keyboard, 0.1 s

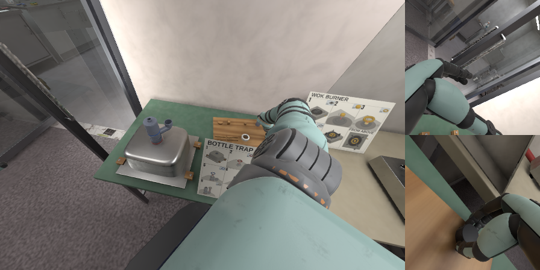R 461 684 537, -1 100 0, 100 1 -7, 23, tips 13 22 104, 18 57 105, 4 58 105. L -437 276 136, 32 -10 94, 90 -27 -33, 81, tips 13 10 103, 18 -89 104, 3 -89 105. Base. Head -46 49. Camera 708, 3 78 63, 100 -4 0

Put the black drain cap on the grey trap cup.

R> r3 x15
